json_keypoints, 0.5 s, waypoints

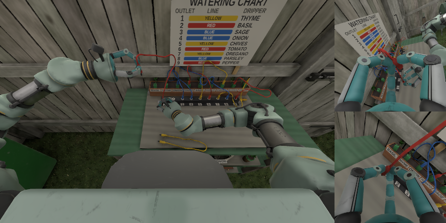R 541 17 143, 85 41 -32, 42 -91 -4, 4, tips 0 -20 144, 4 2 147, -5 2 146. L 491 101 403, 34 -94 -8, -93 -35 10, 7, tips 0 24 130, 5 1 131, -5 1 131. Base. Head 0 53. Camera 100 2 632, 60 0 -80, 0 -100 0
{"right": {"points": [438.0, -31.6, 181.6, 535.5, 28.3, 143.4, 545.6, 6.3, 142.4], "thumb": [0.0, -20.4, 144.5], "index": [4.3, 2.2, 146.6], "middle": [-4.7, 1.9, 146.2]}, "left": {"points": [450.5, 213.9, 412.4, 478.6, 96.8, 403.9, 503.7, 106.1, 401.3], "thumb": [0.0, 24.2, 130.5], "index": [5.1, 1.0, 131.4], "middle": [-5.0, 0.5, 131.2]}, "base": [0.0, 0.0, 0.000], "head": [-0.002, 0.921]}

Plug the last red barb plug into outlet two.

{"right": {"points": [518.7, -49.2, 151.8, 632.1, -17.2, 111.8, 631.9, -83.1, 112.9], "thumb": [0.0, 11.2, 124.8], "index": [-35.3, -20.4, 100.5], "middle": [35.0, -20.1, 100.1]}, "left": {"points": [473.1, 207.2, 341.1, 527.6, 98.4, 342.3, 559.8, 121.9, 337.8], "thumb": [0.0, 11.7, 123.9], "index": [-18.9, 10.9, 106.1], "middle": [18.8, 10.4, 106.9]}, "base": [0.0, 0.1, 0.000], "head": [0.000, 0.920]}
